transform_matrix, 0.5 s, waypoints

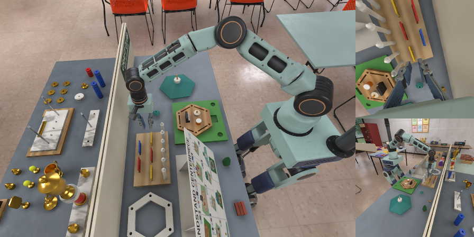R 631 -147 910, 0 3 -100, 99 -13 0, 22. Base. Camera 539 366 1659, -6 -57 -82, -99 14 -2
matrix: 0.133 0.991 0.000 0.631 0.991 -0.133 0.035 -0.147 0.035 -0.005 -0.999 0.910; gripper: 0.022
base: 0.000 0.000 0.000

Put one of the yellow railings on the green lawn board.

matrix: 0.060 0.998 0.004 0.624 0.998 -0.060 0.004 -0.130 0.004 0.004 -1.000 0.850
